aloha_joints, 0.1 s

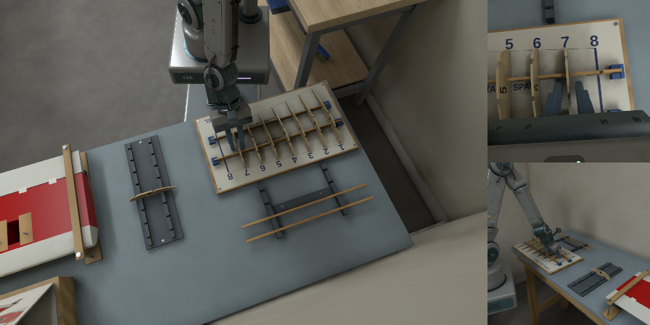R joints -41 18 -28 144 -42 -15 -139, 454 117 35, 48 17 -86, 34 -94 0, 20. Torso joints 488. Base. Camera 838 153 853, -37 -2 -93, -2 100 -1
[-0.720, 0.314, -0.492, 2.512, -0.738, -0.260, -2.428, 0.18, 0.488, 0.000, 0.000, 0.000]

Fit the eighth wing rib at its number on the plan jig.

[-0.720, 0.314, -0.492, 2.512, -0.738, -0.259, -2.428, 0.19, 0.488, 0.000, 0.000, 0.000]
